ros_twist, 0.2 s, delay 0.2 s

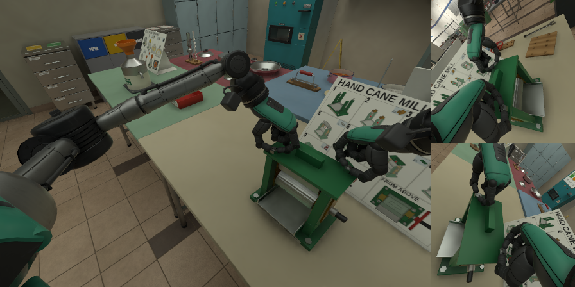R 495 -85 992, -1 -1 -100, 80 60 -1, 4, tips 18 34 107, 19 61 108, 7 44 64, -10 41 57, -21 41 52. L 496 75 993, 0 0 -100, -14 99 0, 4, tips 18 -34 106, 18 -61 109, 6 -43 64, -10 -41 57, -22 -41 52. Base. Head 26 33. Camera 134 39 1308, 68 36 -64, 43 -90 -5

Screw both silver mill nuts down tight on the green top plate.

right_twist: {linear: {x: -0.001, y: 0.000, z: -0.001}, angular: {x: -0.02, y: -0.01, z: -0.53}}
right_gripper: {position: 0.000}
right_thumb: {thumb_x: 0.000, thumb_y: 0.000, thumb_z: 0.000}
right_index: {index_x: 0.000, index_y: 0.000, index_z: 0.000}
right_middle: {middle_x: 0.000, middle_y: 0.000, middle_z: 0.000}
right_ring: {ring_x: -0.002, ring_y: 0.007, ring_z: -0.009}
right_little: {little_x: -0.002, little_y: 0.005, little_z: -0.004}
left_twist: {linear: {x: -0.002, y: 0.001, z: 0.000}, angular: {x: 0.00, y: -0.01, z: -0.51}}
left_gripper: {position: 0.000}
left_thumb: {thumb_x: 0.000, thumb_y: 0.000, thumb_z: 0.000}
left_index: {index_x: 0.000, index_y: 0.000, index_z: 0.000}
left_middle: {middle_x: 0.000, middle_y: 0.000, middle_z: 0.000}
left_ring: {ring_x: -0.004, ring_y: -0.007, ring_z: -0.005}
left_little: {little_x: -0.003, little_y: -0.008, little_z: -0.008}
cmd_vel: {linear: {x: 0.000, y: 0.000}, angular: {z: 0.00}}
head: {pan: 0.00, tilt: 0.00}
